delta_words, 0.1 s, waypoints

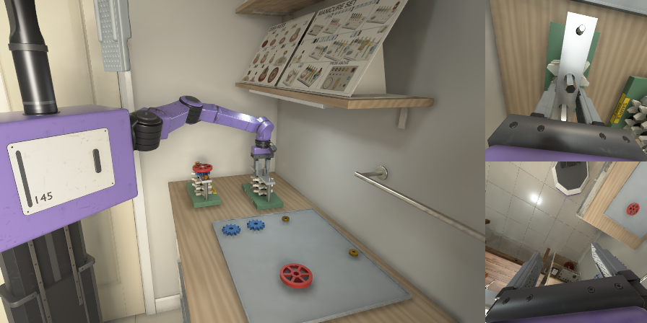R -148 -9 241, 0 100 0, 55 0 84, 94. L 92 445 1234, 0 100 0, -96 0 -27, 40. Base. Camera 572, 0 30 95, 100 -1 0

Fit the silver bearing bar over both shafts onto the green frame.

R near 1 L up 1 ccw 1 close 39
